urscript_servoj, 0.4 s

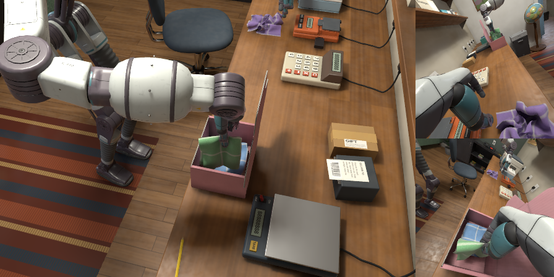R joints 99 54 -82 79 109 -76 -69, 745 -349 928, -4 -17 -98, -1 99 -17, 0, tips 13 46 153, 26 60 153, 9 56 79. L joints 107 74 -109 82 143 -50 -81, 662 499 866, 1 -16 -99, -48 87 -14, 30, tips 21 -23 153, 22 -93 154, 9 -54 93. Torso joints 476. Base. Camera 1005 -1024 1743, -28 60 -75, 91 42 0
servoj([1.7297, 0.9445, -1.4309, 1.3854, 1.8983, -1.3303, -1.2088]) # right
rq_move(255) # right
set_thumb([0.013, 0.046, 0.153]) # right
set_index([0.026, 0.060, 0.153]) # right
set_middle([0.009, 0.056, 0.079]) # right
servoj([1.8725, 1.2963, -1.9022, 1.4347, 2.4984, -0.8764, -1.4151]) # left
rq_move(190) # left
set_thumb([0.021, -0.023, 0.153]) # left
set_index([0.022, -0.093, 0.154]) # left
set_middle([0.009, -0.054, 0.093]) # left
set_torso([0.476])
set_base([0.000, 0.000, 0.0000])

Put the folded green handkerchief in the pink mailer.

servoj([1.7608, 0.9172, -1.5180, 1.3995, 1.7509, -1.3280, -1.1274]) # right
set_thumb([0.023, 0.065, 0.148]) # right
set_index([0.029, 0.044, 0.147]) # right
servoj([1.8686, 1.2943, -1.9032, 1.4322, 2.5011, -0.8753, -1.4181]) # left
set_index([0.021, -0.093, 0.154]) # left
set_torso([0.477])
